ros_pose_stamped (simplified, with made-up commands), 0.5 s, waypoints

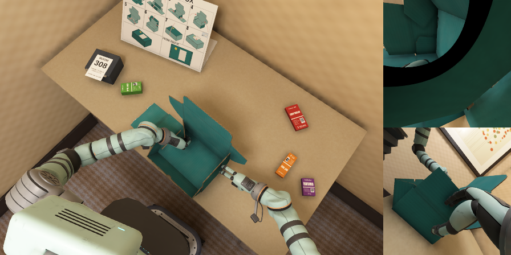R 421 -117 109, 5 55 -83, 7 83 55, 58, tips 13 6 105, 17 73 105, 3 80 105. L 477 113 23, 64 2 -77, 0 100 3, 0, tips 21 -34 104, 17 -43 105, 3 -36 102. Base. Camera 175 -142 1144, 30 22 -93, 57 -82 -1
right_pose: {position: {x: 0.4209, y: -0.1166, z: 0.1092}, orientation: {x: 0.040, y: 0.957, z: 0.287, w: 0.013}}
right_gripper: {position: 0.0578}
right_thumb: {thumb_x: 0.0127, thumb_y: 0.0058, thumb_z: 0.1049}
right_index: {index_x: 0.0174, index_y: 0.0729, index_z: 0.1055}
right_middle: {middle_x: 0.0028, middle_y: 0.0795, middle_z: 0.1046}
left_pose: {position: {x: 0.4774, y: 0.1128, z: 0.0234}, orientation: {x: 0.003, y: 0.940, z: 0.014, w: 0.342}}
left_gripper: {position: 0.0000}
left_thumb: {thumb_x: 0.0215, thumb_y: -0.0337, thumb_z: 0.1039}
left_index: {index_x: 0.0174, index_y: -0.0431, index_z: 0.1046}
left_middle: {middle_x: 0.0031, middle_y: -0.0362, middle_z: 0.1018}
base: {forward: 0.0000, left: 0.0000, turn_left: 0.000}

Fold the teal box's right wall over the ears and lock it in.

right_pose: {position: {x: 0.4156, y: -0.1101, z: 0.1183}, orientation: {x: 0.042, y: 0.938, z: 0.343, w: 0.017}}
right_gripper: {position: 0.0547}
right_thumb: {thumb_x: 0.0128, thumb_y: 0.0058, thumb_z: 0.1049}
right_index: {index_x: 0.0173, index_y: 0.0727, index_z: 0.1055}
right_middle: {middle_x: 0.0034, middle_y: 0.0730, middle_z: 0.1054}
left_pose: {position: {x: 0.4782, y: 0.1127, z: 0.0217}, orientation: {x: 0.003, y: 0.939, z: 0.010, w: 0.345}}
left_thumb: {thumb_x: 0.0179, thumb_y: -0.0621, thumb_z: 0.0890}
left_index: {index_x: 0.0158, index_y: -0.0237, index_z: 0.0936}
left_middle: {middle_x: 0.0047, middle_y: -0.0315, middle_z: 0.0984}
